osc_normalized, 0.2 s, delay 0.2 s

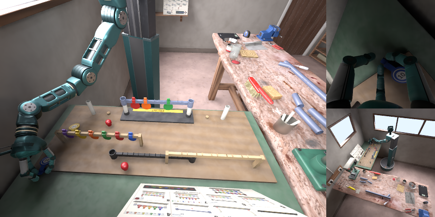R 757 121 35, 36 32 -88, -67 -57 -48, 30, tips 0 -23 152, 20 12 152, -20 12 153. Base. Camera 722 643 612, -62 -34 -71, -49 87 1

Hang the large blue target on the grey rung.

[0.000, 0.000, 0.000, 0.000, 0.000, 0.000, 0.70, 0.000, 0.020, 0.000, -0.009, -0.007, 0.000, 0.016, -0.016, 0.000, 0.000, 0.000, 0.000]
